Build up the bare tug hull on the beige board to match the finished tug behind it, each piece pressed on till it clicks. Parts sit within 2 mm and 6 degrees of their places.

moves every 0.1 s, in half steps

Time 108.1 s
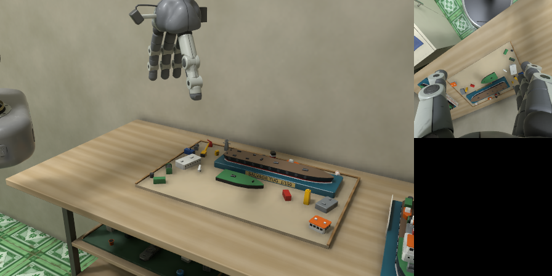C523 R484556469500600500457500590152t500408676i530590678m500590678r470590678e403441435

hold
B500500496
B500500485
B500500470
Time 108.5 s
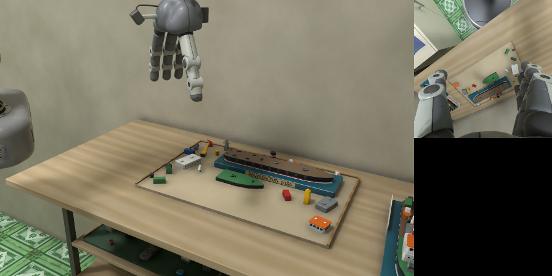C523 R485556465500600500460500592152t500408676i530590678m500590678r470590678e403441434

R501500498 B500500457
R502500497 B500500446
B500500437
B500500431
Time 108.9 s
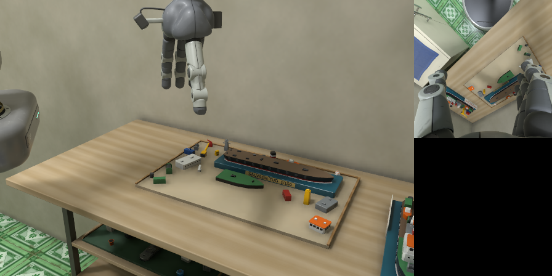C523 R491556445500600500477500597152t500408676i530590678m500590678r470590678e404441429

B500500429
R498500499 B500500430
B500500434
B500500441
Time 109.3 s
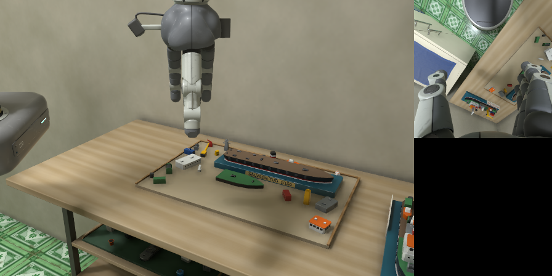C523 R492556420500600500498500600152t500408676i530590678m500590678r470590678e405441423

B500500452
B500500464
R501500503 B500500478
B502500491
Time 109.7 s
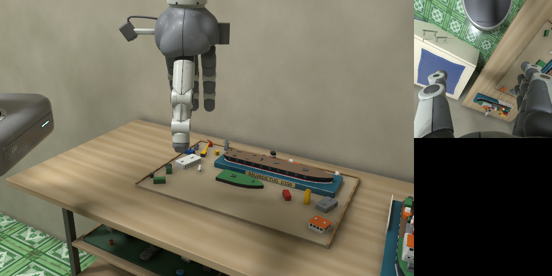C523 R491556408500600500507500600152t500408676i530590678m500590678r470590678e404441419

R501500503 B511500499
B525500501
B539500501
B547500501
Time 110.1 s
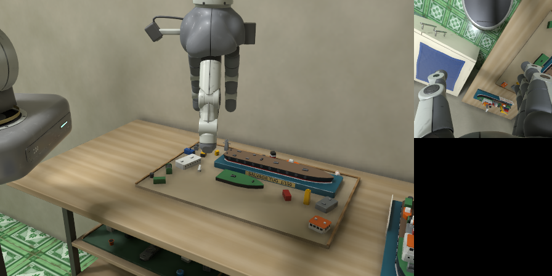C523 R504556408500600500507500600152t500408676i530590678m500590678r470590678e414441418

B547500501
B539500501
B525500500
hold
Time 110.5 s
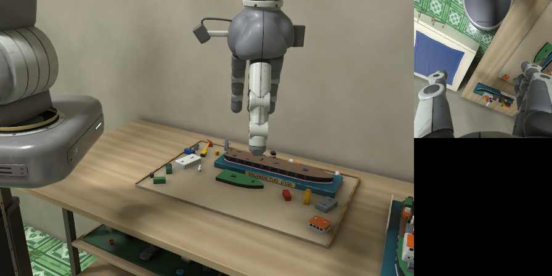C523 R520556407499600500507500600152t500408676i530590678m500590678r470590678e431441417

hold
B500500500
B503500500
B504500500
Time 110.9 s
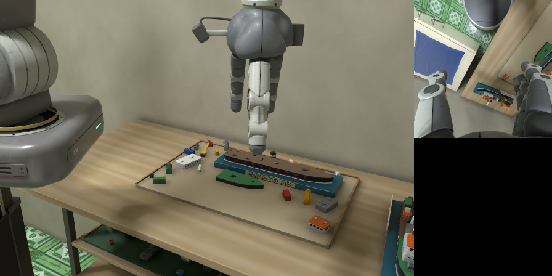C523 R520556407500600500507500600152t500408676i530590678m500590678r470590678e432441417

B504500500
R497498501 B505500500
B506500500
B506500500
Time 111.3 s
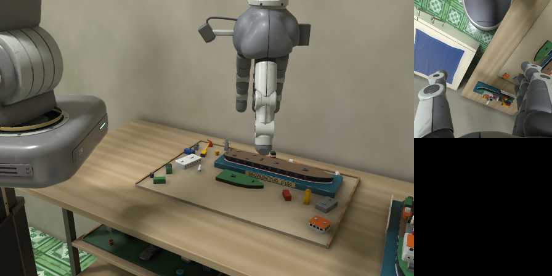C523 R522556407500600500507500600152t500408676i530590678m500590678r470590678e434441417

B507500500
B508500500
B509500500
B509500500
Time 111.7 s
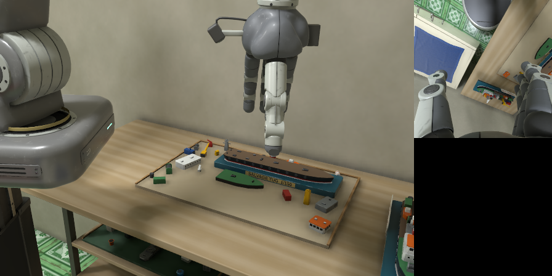C523 R525556407500600500507500600152t500408676i530590678m500590678r470590678e438441417

B509500500
B510500500
B510500500
B510500500
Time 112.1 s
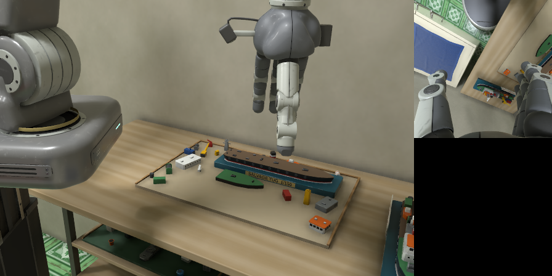C523 R530556406500600500507500600152t500408676i530590678m500590678r470590678e442441416

B511500500
B511500500
B510500500
B510500500
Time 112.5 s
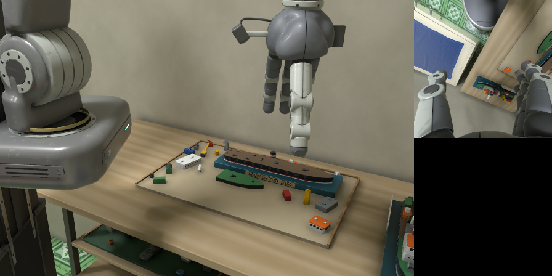C523 R534556406500600500507500600152t500408676i530590678m500590678r470590678e447441416

B510500500
B510500500
B510500500
B509500500
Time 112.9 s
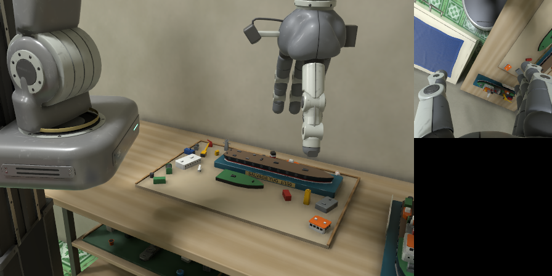C523 R539556406500600500507500600152t500408676i530590678m500590678r470590678e451441416

B509500500
B508500500
B507500500
B507500500
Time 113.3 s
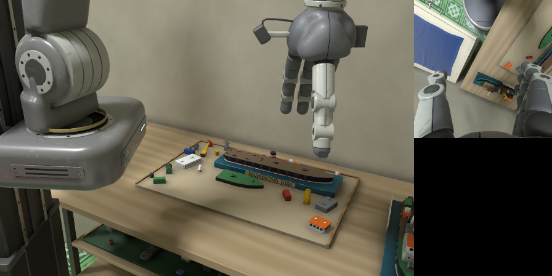C523 R542556405500600500507500600152t500408676i530590678m500590678r470590678e455441416

B507500500
B505500500
B504500500
B504500500
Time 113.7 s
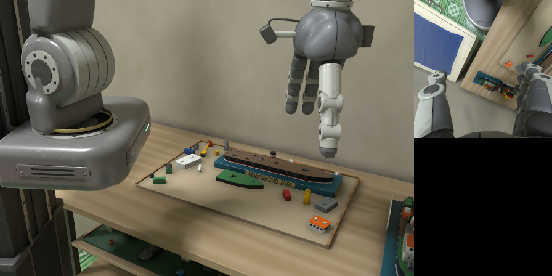C523 R544556405500600500507500600152t500408676i530590678m500590678r470590678e457441415

hold
B502500500
hold
hold
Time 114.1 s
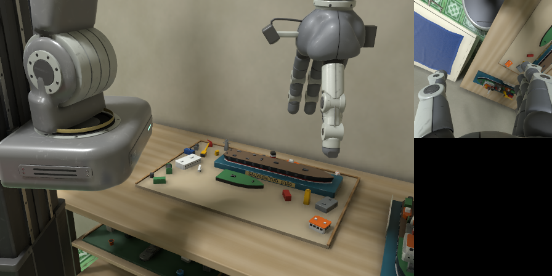C523 R545556405500600500507500600152t500408676i530590678m500590678r470590678e458441415

hold
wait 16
Ri500503499r500503499
Ri500513494r500513494
Ri500520490r500520490
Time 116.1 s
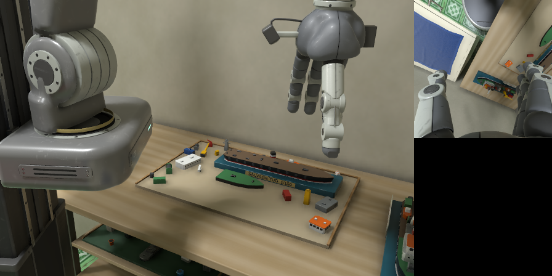C523 R545556405500600500507500600152t500408676i530594677m500590678r470594677e458441415

Ri500528482r500528482
Ri500522485r500522485
Ri500515489r500515489
Ri500508494r500508494
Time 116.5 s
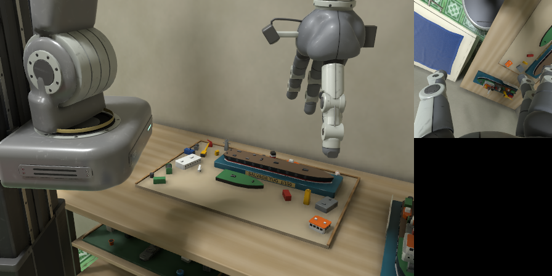C523 R545556405500600500507500600152t500407676i530624658m500590678r470624658e458441415

hold
hold
R497504512500502500500
R494508530501506503500i500501499
R491516559499510504500
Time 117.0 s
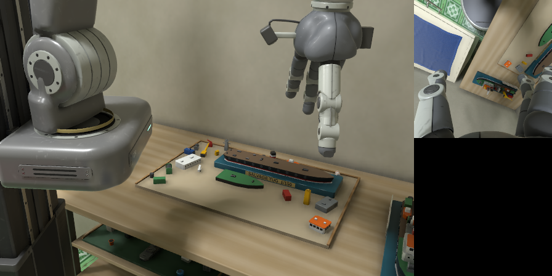C523 R545557408499600500509500600152t500407676i530624658m500590678r470624658e458441416

R487526588501514506500
R485532605503516507500
R483532611502518508500i500502498
R482532613502518508500
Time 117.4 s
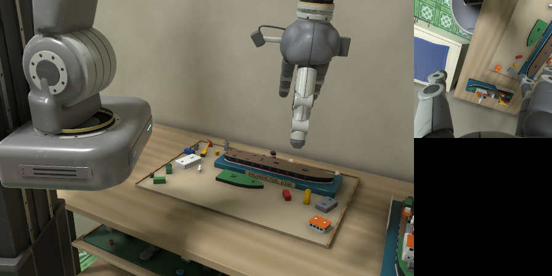C523 R541563430494600501522500598152t500407676i530623658m500590678r470624658e462442418

R481534615503518507500
R482534616506518506500
R484532614506518506500
R483532611504520508500
